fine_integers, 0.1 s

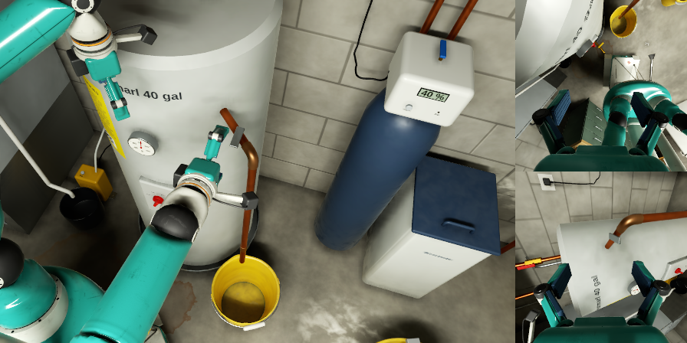R 547 130 1227, 65 65 -39, -28 -28 -92, 96. L 404 306 1276, 0 0 -100, 0 -100 0, 96. Camera 351 -274 1875, 31 43 -85, 87 -49 7
54747,13018,122679,-18587,7664,-5105,9598,40382,30598,127622,31408,19,-8,9600

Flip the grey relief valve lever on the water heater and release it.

done
